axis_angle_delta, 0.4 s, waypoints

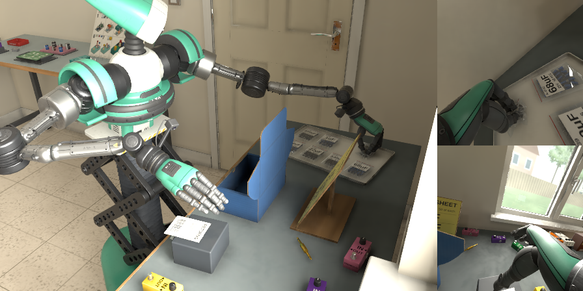R 576 -261 989, 45 34 -82, 89 -26 38, 96, tips 15 -12 123, 21 106 124, 4 106 125, -13 107 122, -28 104 102. L 715 451 821, 4 0 -100, -100 -9 -4, 3, tips 15 -29 124, 21 -46 124, 4 -47 124, -13 -47 121, -28 -49 109. Base. Camera 1118 -870 1598, -55 67 -49, 78 62 -4

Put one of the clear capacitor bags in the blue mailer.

right position: 0.0 0.0 0.0; thumb: 0.0 0.0 0.0; index: 0.0 0.0 0.0; middle: 0.0 0.0 0.0; ring: 0.0 0.0 0.0; little: 0.0 0.0 0.0
left position: 0.0 0.0 3.1; rotation: -0.09 -0.98 0.20 0.1; gripper: 0.0; thumb: 0.1 -1.4 -0.3; index: -0.1 0.7 -0.3; middle: 0.1 0.4 -0.1; ring: 0.0 0.0 0.0; little: 0.0 0.0 0.0
base: 0.0 0.0 0.0
